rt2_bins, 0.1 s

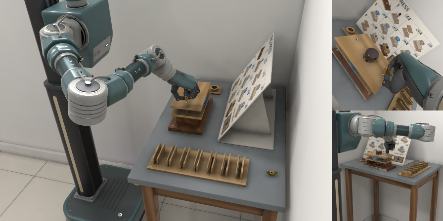R 452 -25 901, 5 3 -100, 90 44 6, 2, tips 18 33 107, 18 57 108, 6 45 63, -10 43 56, -22 42 51. Base. Camera 730 -985 1540, -29 77 -56, 95 32 -5

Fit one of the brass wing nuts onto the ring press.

0 128 128 126 129 129 128 255 128 128 128 128 128 128 128 128 128 128 128 128 128 128 128 128 128 128
